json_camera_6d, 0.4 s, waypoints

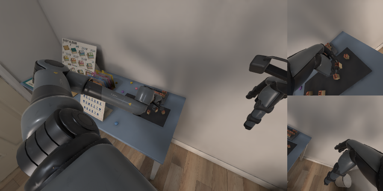R 294 37 298, 0 70 72, 65 -54 53, 96, tips 17 -13 122, 29 106 123, 6 107 125, -18 107 121. L 75 77 688, -1 70 71, -54 60 -59, 2, tips 16 -34 123, 25 -60 124, 6 -44 64, -13 -42 57. Camera 621, 0 -70 -72
{"right": {"position": [0.294, 0.037, 0.298], "rotation": [-0.759, -0.466, 0.454, 0.651, -0.543, 0.531], "gripper": 0.096, "thumb": [0.017, -0.013, 0.122], "index": [0.029, 0.106, 0.123], "middle": [0.006, 0.107, 0.125], "ring": [-0.018, 0.107, 0.121]}, "left": {"position": [0.075, 0.077, 0.688], "rotation": [0.841, 0.391, -0.373, -0.540, 0.595, -0.595], "gripper": 0.002, "thumb": [0.016, -0.034, 0.123], "index": [0.025, -0.060, 0.124], "middle": [0.006, -0.044, 0.064], "ring": [-0.013, -0.042, 0.057]}}

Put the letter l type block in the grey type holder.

{"right": {"position": [0.294, 0.037, 0.298], "rotation": [-0.759, -0.466, 0.454, 0.651, -0.543, 0.530], "gripper": 0.096, "thumb": [0.017, -0.013, 0.122], "index": [0.029, 0.106, 0.124], "middle": [0.006, 0.107, 0.125], "ring": [-0.018, 0.107, 0.121]}, "left": {"position": [0.077, 0.077, 0.688], "rotation": [0.381, 0.660, -0.647, -0.925, 0.269, -0.270], "gripper": 0.000, "thumb": [0.019, -0.046, 0.120], "index": [0.024, -0.049, 0.121], "middle": [0.006, -0.045, 0.064], "ring": [-0.013, -0.041, 0.057]}}
